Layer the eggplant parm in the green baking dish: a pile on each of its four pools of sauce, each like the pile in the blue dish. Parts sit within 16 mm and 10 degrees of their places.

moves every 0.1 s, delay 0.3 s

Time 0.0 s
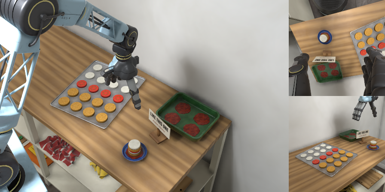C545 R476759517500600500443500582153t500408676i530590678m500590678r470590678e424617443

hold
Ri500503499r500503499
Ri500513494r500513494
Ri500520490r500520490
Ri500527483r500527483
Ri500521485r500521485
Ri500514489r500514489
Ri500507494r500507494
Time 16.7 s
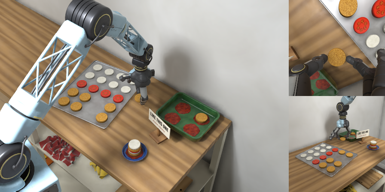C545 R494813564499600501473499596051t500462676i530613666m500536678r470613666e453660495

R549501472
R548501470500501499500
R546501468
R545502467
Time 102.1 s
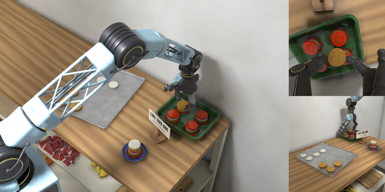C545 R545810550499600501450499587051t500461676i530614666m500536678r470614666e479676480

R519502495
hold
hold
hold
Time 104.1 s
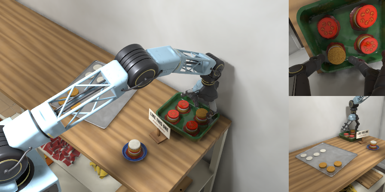C545 R565815546499600501446498584065t500455676i530621659m500543678r470622659e488692477

R445497499500482500500
R446498500499481500500
R445499501499481501500
R445499502500481501500
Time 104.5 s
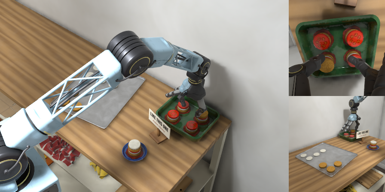C545 R548813544499600502431498573066t500454676i530625657m500543678r470625657e483677475

R445499503500480501500
R446500503500480501500
R446500504499480501500
R446501505500480500500
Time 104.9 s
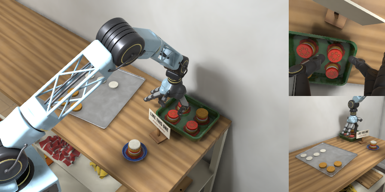C545 R525812544499600501414499551066t500454676i530625657m500543678r470625657e476665474

R445500506500480500500
R445501506500481501500
R446501507499482501500
R447502507499483501500
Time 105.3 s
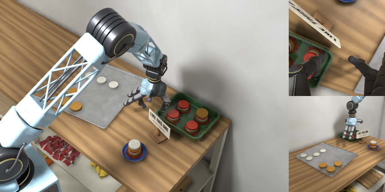C545 R503812546499600501403499525066t500454676i530624657m500543678r470625657e469658475

R446501508500484500500
R446501509500486500500
R446502510500488500500e476493517
R447503511500492501500e475494519
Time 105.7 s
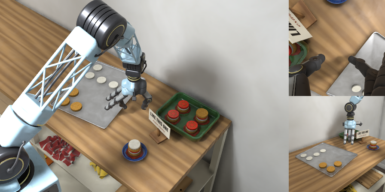C545 R481813548499600500400499499066t500454676i530624657m500543678r470625657e462653479

R447503511e474495520
R447503511e473496520
R447504512e472498521
R447505514e471500521
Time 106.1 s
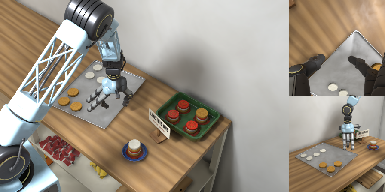C545 R459814552499600500402499482066t500454676i530624657m500543678r470625657e452650485

R448505514e471501522
R448507514e470503522
R449508515e470505522
R455510512e474507520
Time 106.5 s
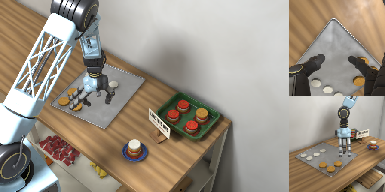C545 R437815556499600500402499481066t500454676i530624657m500543678r470625657e440649494

R464510509
R478507505
hold
hold
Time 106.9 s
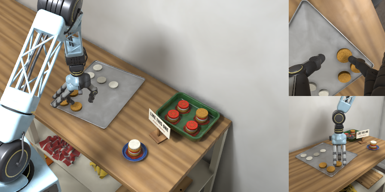C545 R417819562499600500402499481066t500454676i530624657m500543678r470625657e428651502

hold
R499512499
R498522499t500502500m500498500
R499522499t500505500m500495500
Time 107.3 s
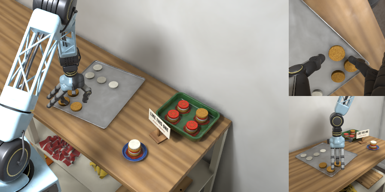C545 R411821563499600500402499481066t500454676i530624657m500543678r470625657e425652505

R500513500t500509500m500491500
Rt500511500m500489500
Rt500508500m500494500
Rt500501500i500498502m500497499r500498501
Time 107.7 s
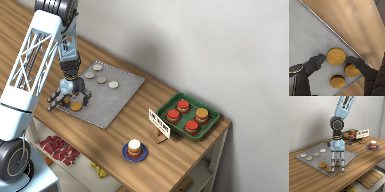C545 R411827563498600500402498481063t500456676i530624657m500541678r470625657e424656509

Ri500496504r500496503
R499501499r500496504
R500493499t500503499i500496503m500495499r500494505
R501483500i500497502r500493505
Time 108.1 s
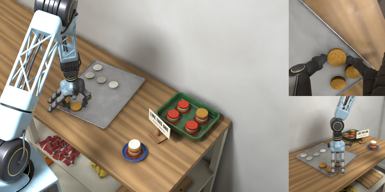C545 R411828563499600500402499481054t500460676i530624657m500537679r470624658e424657510

R503467500i500497502r500496503
R508456501500501500500i500495504r500497502
R520453504500502500500
R533458506499503500500
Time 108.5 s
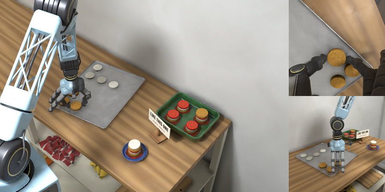C545 R411825563499600500402499481053t500460676i530619662m500536678r470617664e424655508

R544466506499503501500
R549472505500503501500
R553478503500503500500
R555482502500503500500
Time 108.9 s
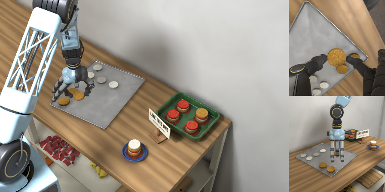C545 R418808564499600500401499484052t500461676i530614666m500536678r470614665e429645497

R556486500500503500500
R557488498500503500500
R556491495500504499500
R556493494500504499500
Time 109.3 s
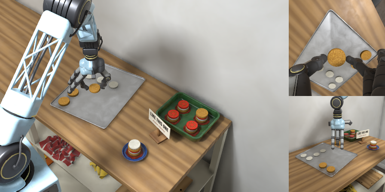C545 R439798566498600500401498487052t500461675i530614666m500536678r470614665e439643488

R556494492500504500500
R557494491500503500500
R556496489500504500500
R555498487500504499500
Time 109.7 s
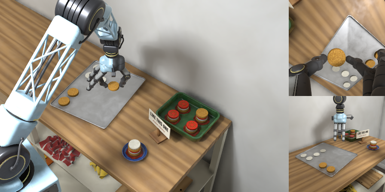C545 R462794565499600500400499492052t500461675i530614666m500535678r470614665e449645482

R555499485500504499500
R555499483500503499500
R554500482500503500500
R554502480500504500500e518511489
